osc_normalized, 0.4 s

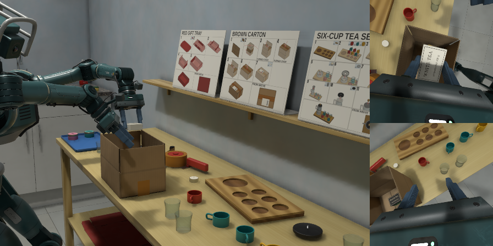R 508 -258 251, 67 0 -74, -1 -100 -1, 70. L 523 -28 253, 13 -43 -89, -95 -32 1, 52. Base. Camera 498 -1659 616, 14 97 -21, 99 -14 1

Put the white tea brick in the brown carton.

[0.000, 0.000, 0.000, 0.000, 0.000, 0.000, -0.28, 0.007, -0.013, -0.010, 0.010, -0.002, -0.022, 0.11, 0.000, 0.000, 0.000]
